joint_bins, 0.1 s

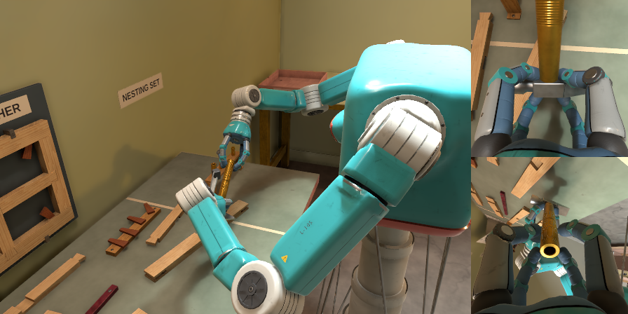R joints 49 31 -44 99 81 -68 -102, 440 -7 985, -1 71 -71, -95 22 23, 33, tips 0 -23 123, 23 0 123, 0 24 123, -24 0 123. L joints 28 35 -36 100 -107 64 -93, 441 98 883, 11 -70 -71, -70 -56 44, 27, tips 0 21 122, 22 0 121, 0 -20 121, -21 0 121. Torso joints 509. Base. Camera 70 853 1482, 34 -83 -45, -93 -36 -4

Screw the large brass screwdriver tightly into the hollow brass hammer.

129 129 127 127 131 131 86 68 128 128 128 128 128 128 128 128 128 128 128 128 128 128 128 128 128 128 128 25 128 129 128 128 128 128 128 128 128 128 128 128 128 128 128 128
